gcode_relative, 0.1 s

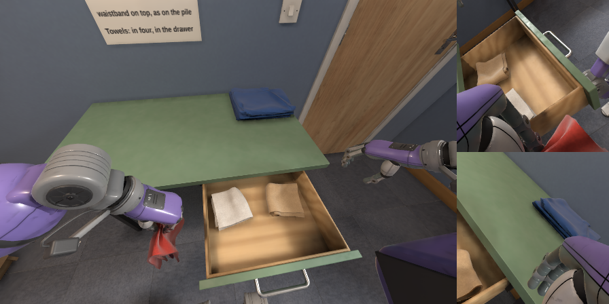R 374 -423 872, 8 3 -100, 90 42 9, 50, tips 15 14 124, 21 79 125, 4 80 126, -12 80 122. L 311 126 849, 0 26 -97, 0 97 26, 8, tips 16 -27 125, 22 -50 125, 4 -50 125, -13 -47 121. Base. Head -9 49. Camera 182 -12 1245, 65 -10 -75, -15 -99 0

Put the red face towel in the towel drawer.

T1 G91 G1 X0.0 Y0.0 Z0.0 A0.0 B0.0 C0.0 S50.4
T2 G91 G1 X-3.8 Y-6.4 Z-6.7 A1.2 B0.1 C0.0 S0.3
